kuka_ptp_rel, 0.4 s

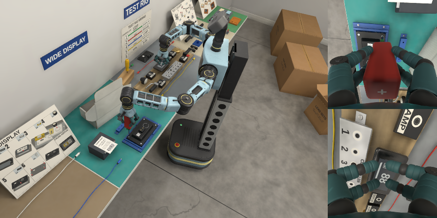R joints 74 50 -80 118 -100 93 -113, 412 -157 103, 0 0 -100, 100 0 0, 9, tips 19 -13 109, 19 12 109, -19 13 109, -19 -12 109. L joints 91 72 -79 64 -92 101 -23, 472 554 197, -1 -5 -100, 97 -25 0, 30, tips 19 23 129, 19 -24 130, -19 -25 131, -19 26 130. Torso joints 673. Base. Camera 214 1400 1299, 5 -67 -74, -97 -20 11

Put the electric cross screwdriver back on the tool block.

R: GRIP(8.5)
L: PTP_REL {A1 0.21, A2 -0.11, A3 0.11, A4 -0.03, A5 -0.08, A6 0.30, A7 0.08}
L: GRIP(15.5)
